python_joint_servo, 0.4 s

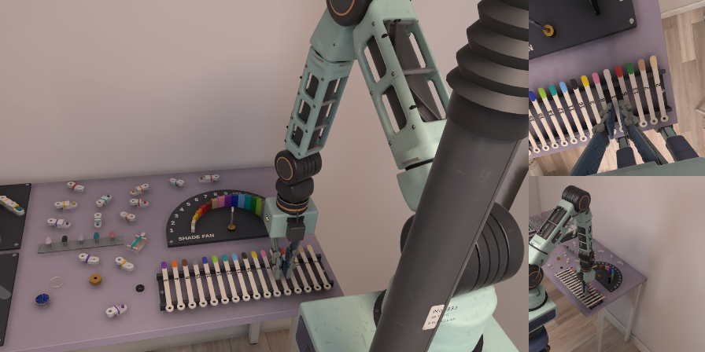R joints -9 46 3 125 -13 9 24, 392 78 815, 0 0 -100, -1 -100 0, 11. Torso joints 437. Base. Camera -345 382 1626, 77 -25 -58, -25 -96 9
arm.servo_j([-0.164, 0.810, 0.050, 2.178, -0.220, 0.161, 0.424])
arm.gripper.move(0.011)
torso.move(0.437)
base.move(0.000, 0.000, 0.000)

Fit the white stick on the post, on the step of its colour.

arm.gripper.move(0.000)
